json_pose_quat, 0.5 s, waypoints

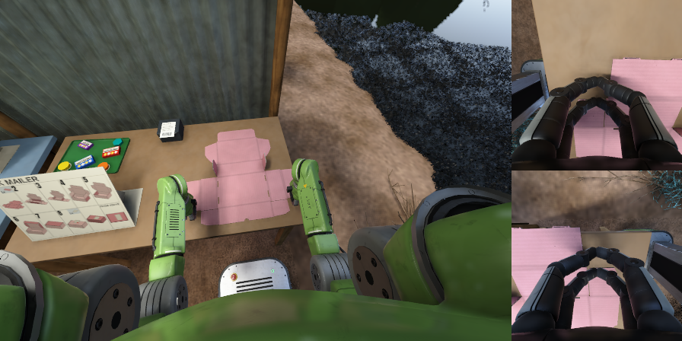R 394 -238 49, 1 -8 -100, -100 -1 -1, 0, tips 18 -5 146, 18 4 146, -18 5 146, -18 -5 146. L 390 240 48, 1 8 -100, 100 1 1, 0, tips 18 5 146, 18 -4 146, -18 -5 146, -18 5 146. Base. Camera 99 -9 821, 52 -7 -85, -14 -99 0
{"right": {"position": [0.394, -0.238, 0.049], "rotation": [0.025, 0.709, -0.704, 0.032], "gripper": 0.000, "thumb": [0.018, -0.005, 0.146], "index": [0.018, 0.004, 0.146], "middle": [-0.018, 0.005, 0.146], "ring": [-0.018, -0.005, 0.146]}, "left": {"position": [0.390, 0.240, 0.048], "rotation": [0.027, -0.704, -0.708, -0.032], "gripper": 0.000, "thumb": [0.018, 0.005, 0.146], "index": [0.018, -0.004, 0.146], "middle": [-0.018, -0.005, 0.146], "ring": [-0.018, 0.005, 0.146]}, "base": [0.000, 0.000, 0.000]}

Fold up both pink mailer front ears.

{"right": {"position": [0.382, -0.240, 0.047], "rotation": [0.038, 0.708, -0.704, 0.037], "thumb": [0.018, 0.018, 0.131], "index": [0.018, -0.030, 0.121], "middle": [-0.018, -0.030, 0.122], "ring": [-0.018, 0.030, 0.122]}, "left": {"position": [0.379, 0.242, 0.045], "rotation": [0.039, -0.704, -0.708, -0.040], "thumb": [0.018, -0.019, 0.131], "index": [0.018, 0.031, 0.122], "middle": [-0.018, 0.031, 0.122], "ring": [-0.018, -0.031, 0.122]}}
